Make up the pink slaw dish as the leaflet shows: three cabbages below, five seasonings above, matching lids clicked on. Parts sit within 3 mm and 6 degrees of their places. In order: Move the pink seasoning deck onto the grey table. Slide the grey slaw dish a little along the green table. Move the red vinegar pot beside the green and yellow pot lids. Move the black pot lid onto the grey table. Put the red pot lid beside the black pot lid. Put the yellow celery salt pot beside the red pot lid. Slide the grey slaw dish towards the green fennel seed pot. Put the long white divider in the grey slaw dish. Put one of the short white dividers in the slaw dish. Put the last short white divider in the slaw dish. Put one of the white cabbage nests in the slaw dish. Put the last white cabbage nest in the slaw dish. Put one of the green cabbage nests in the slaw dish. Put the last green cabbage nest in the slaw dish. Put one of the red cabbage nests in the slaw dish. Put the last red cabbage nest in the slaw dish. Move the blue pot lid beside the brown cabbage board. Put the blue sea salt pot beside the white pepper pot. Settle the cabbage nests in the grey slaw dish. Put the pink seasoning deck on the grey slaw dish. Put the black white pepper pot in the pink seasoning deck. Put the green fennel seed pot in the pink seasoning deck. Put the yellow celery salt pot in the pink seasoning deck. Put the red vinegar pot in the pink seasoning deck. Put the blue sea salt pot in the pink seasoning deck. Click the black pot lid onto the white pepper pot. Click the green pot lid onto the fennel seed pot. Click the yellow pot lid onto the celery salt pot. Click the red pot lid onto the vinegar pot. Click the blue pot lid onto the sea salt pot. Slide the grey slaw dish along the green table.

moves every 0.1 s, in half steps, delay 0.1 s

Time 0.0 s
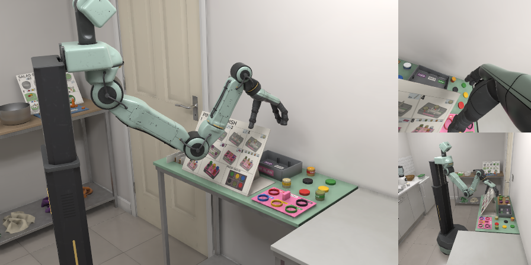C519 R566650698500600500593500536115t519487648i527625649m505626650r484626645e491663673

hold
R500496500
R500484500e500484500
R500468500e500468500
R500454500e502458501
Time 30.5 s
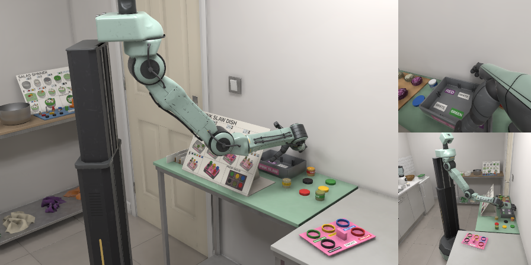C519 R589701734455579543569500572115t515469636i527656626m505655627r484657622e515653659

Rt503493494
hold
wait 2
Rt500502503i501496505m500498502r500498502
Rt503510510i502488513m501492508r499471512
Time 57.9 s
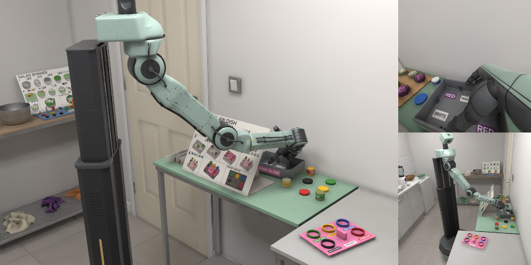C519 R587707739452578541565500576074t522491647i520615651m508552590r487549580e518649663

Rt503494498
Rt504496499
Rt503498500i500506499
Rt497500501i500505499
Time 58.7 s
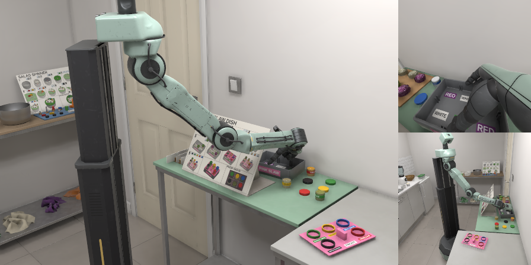C519 R587707739452578541565500576078t521487647i520615651m508552590r487549580e518650663

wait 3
Ri500504499
Rt498500500
hold
hold
Ri499505499
hold
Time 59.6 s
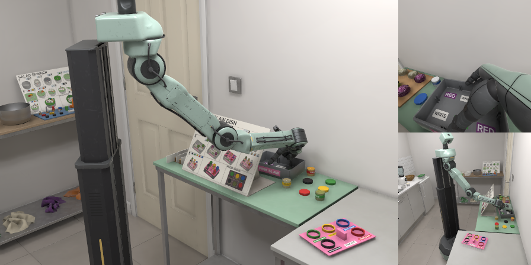C519 R587707739452578541565500576078t520487648i520615651m508552590r487549580e518650663

hold
R511484495500504500500i499501500
R524466485498510500500t500504501i500499499
R540458471496518501500t500507501i500496499
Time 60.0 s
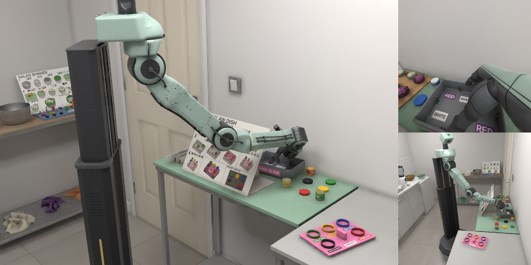C519 R589704738453578541567501575078t519487648i519617651m508552590r487549580e518650662

R548464456494526501500t500510501i500494499
R549474450494532499500t500510500
R543486451496534499500t500511500i500496499
R535494452498534498500t500511500i500493500
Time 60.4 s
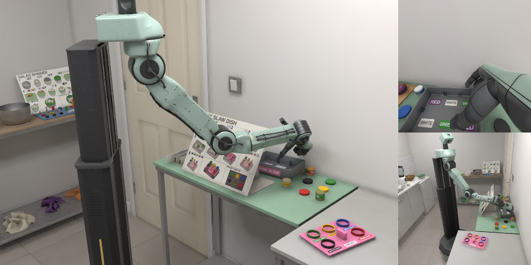C519 R600697729462580547581504559062t519500649i519609650m508552590r487549580e517652658

R532498454499534496500t500511500i500491500
R534502458499534496500t500511500i500489500
R539504463498534498500t500510500i500490500
R553506469498534498500t500510500i500490500
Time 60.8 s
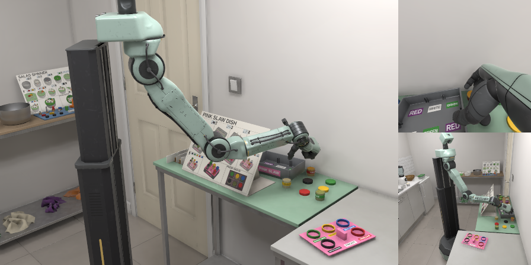C519 R608697719478581555594502535043t519513649i519598650m508552590r487549580e511657654

R562508476499532496500t500509500i500495500
R554508485499526496500t500502500i500495500
R540506491499520496500t500503500
R521502497498512498500t501503499i501494499m500500499r500500499
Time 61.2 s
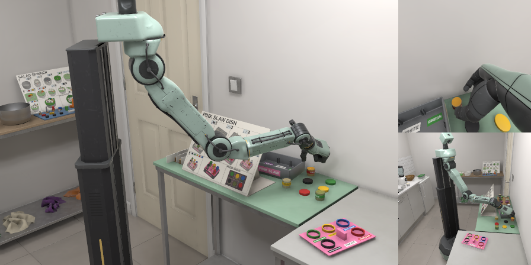C519 R621699714491581558599501514031t519521649i520590650m508552590r487549580e512656654

Rt501514498i502485497m500500497r500500497
R500500500t500501500i500501500m500501500r500499500
Rm500500501r500500501
hold
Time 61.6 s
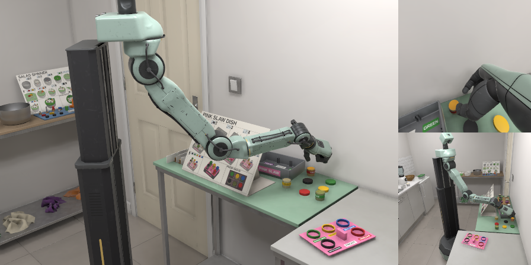C519 R622699714494582557599500510021t520528648i521583649m508553588r487548579e513656654

hold
hold
R498510512t500501500i499499500
R499524524
R498538532
